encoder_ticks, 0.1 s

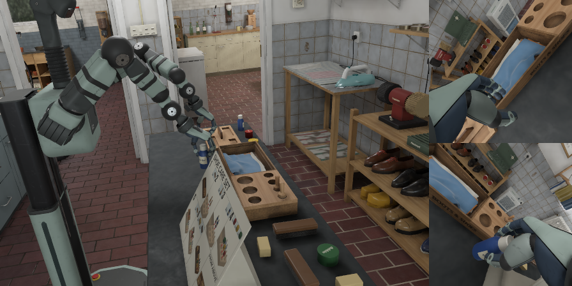R joints 138 7 32 115 39 9 15, 517 -127 201, 0 0 -100, 99 -17 0, 29, tips 13 18 104, 18 59 105, 3 59 105, -10 53 102. L joints 120 21 50 94 51 -2 -20, 555 131 182, -21 1 -98, -98 4 21, 36, tips 13 -15 105, 18 -63 105, 4 -64 105, -11 -64 102. Torso joints 769. Base. Camera 413 -1289 728, 12 91 -39, 98 -16 -8
3617,2128,2409,3358,2491,2153,2224,29,13,18,104,18,59,105,3,59,105,-10,53,102,3412,2291,2619,3116,2628,2021,1817,36,13,-15,105,18,-63,105,4,-64,105,-11,-64,102,769,0,0,2048

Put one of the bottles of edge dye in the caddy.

3616,2128,2409,3356,2490,2152,2223,14,14,34,100,18,50,103,4,53,103,-11,53,102,3411,2290,2619,3113,2627,2020,1816,36,13,-15,105,18,-63,105,4,-64,105,-11,-64,102,769,45,-2,2041
